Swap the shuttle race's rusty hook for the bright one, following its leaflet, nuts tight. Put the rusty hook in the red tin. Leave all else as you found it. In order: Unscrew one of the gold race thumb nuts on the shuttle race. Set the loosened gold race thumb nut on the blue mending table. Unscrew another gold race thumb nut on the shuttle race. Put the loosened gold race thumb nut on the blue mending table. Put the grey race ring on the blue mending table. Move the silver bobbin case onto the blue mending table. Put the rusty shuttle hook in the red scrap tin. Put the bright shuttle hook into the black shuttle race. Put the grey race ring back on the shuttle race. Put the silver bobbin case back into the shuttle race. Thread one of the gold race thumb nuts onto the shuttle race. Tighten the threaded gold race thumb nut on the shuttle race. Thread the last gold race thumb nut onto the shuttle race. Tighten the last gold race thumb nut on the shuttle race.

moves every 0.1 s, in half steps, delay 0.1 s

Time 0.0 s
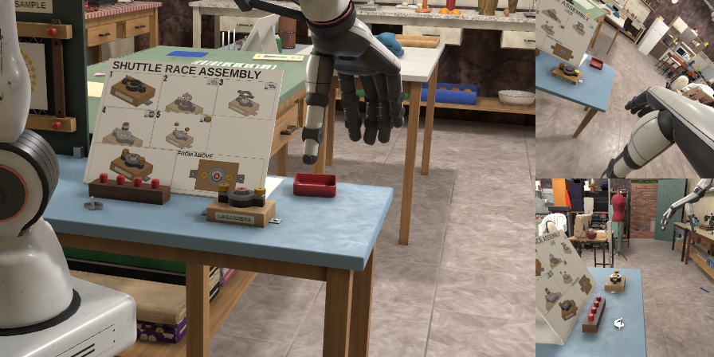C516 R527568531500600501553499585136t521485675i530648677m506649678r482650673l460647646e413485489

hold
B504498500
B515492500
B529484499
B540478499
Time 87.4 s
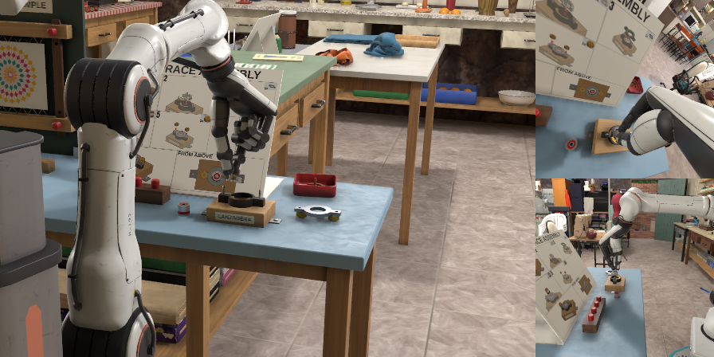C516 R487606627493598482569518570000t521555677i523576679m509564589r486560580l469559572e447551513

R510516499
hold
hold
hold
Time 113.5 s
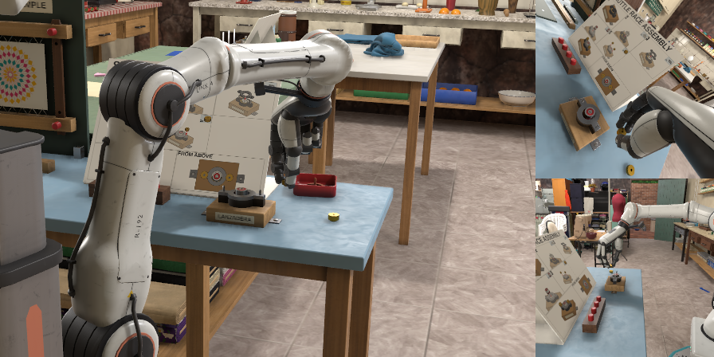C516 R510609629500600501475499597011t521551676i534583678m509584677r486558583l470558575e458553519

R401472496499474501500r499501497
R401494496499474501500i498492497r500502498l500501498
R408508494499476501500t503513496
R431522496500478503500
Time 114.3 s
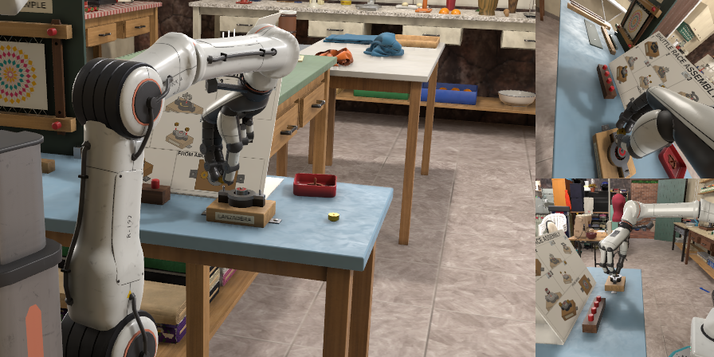C516 R481610628501600500448500585011t521552676i534582678m509584677r486560580l469559572e450551513

R500498500
hold
R500500497
R502504496
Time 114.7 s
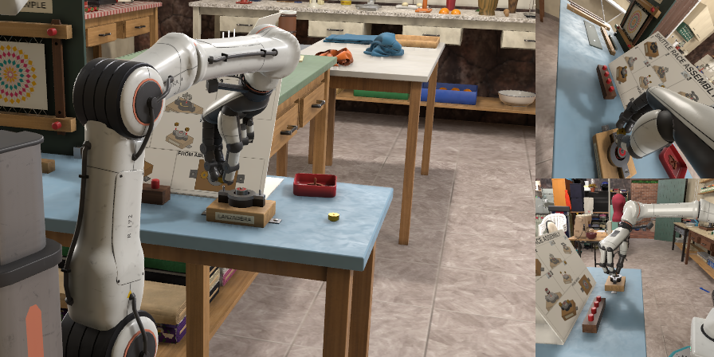C516 R481610628500600500448500585011t521552676i534582678m509584677r486560580l469559572e450551514

R500504497
R500504497
R500504497
R501504499
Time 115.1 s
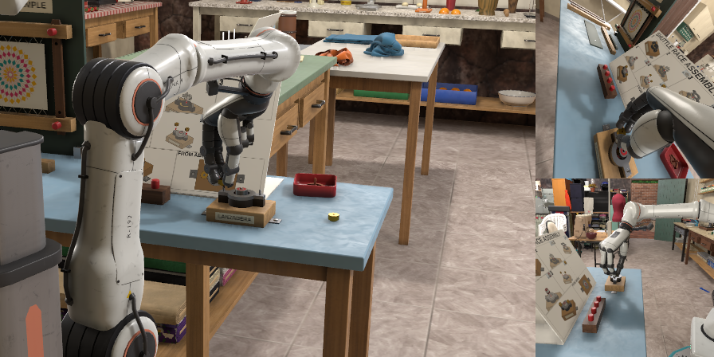C516 R481611627500600500448500585011t521552676i534582678m509584677r486560580l469559572e450551513

R500506500t504513496m500494497r499501499
R499506499
R500506497
R500506497
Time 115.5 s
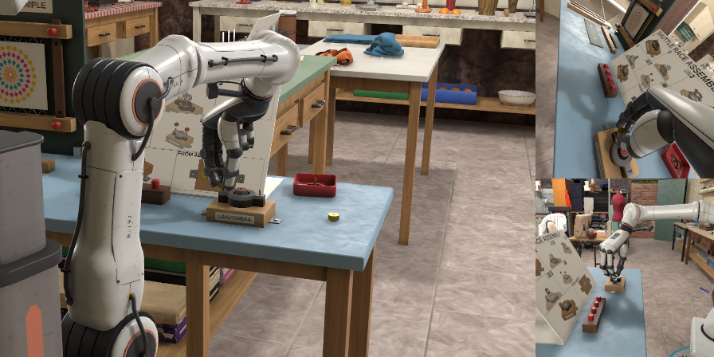C516 R481612627500600500448500585011t521551676i534582678m509584677r485561579l469560572e450551513

hold
hold
hold
R499498499500530500500
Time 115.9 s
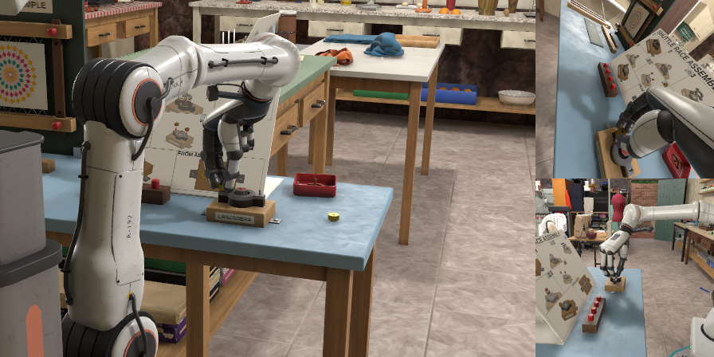C516 R481613627500600500448500585011t521551676i534582678m509584677r485561579l469560572e450551513

R499498499500560500500
R497498497501564499500
R496498498501560499500
R496498498501558499500
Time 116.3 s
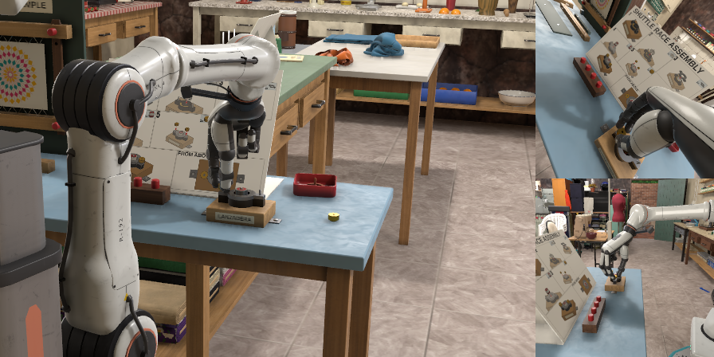C516 R480613627499600499485501599011t521551676i534582678m509584677r485561579l469560572e445551505

R496498498501556499500
R497498500500552497500
R497498500502534496500
hold
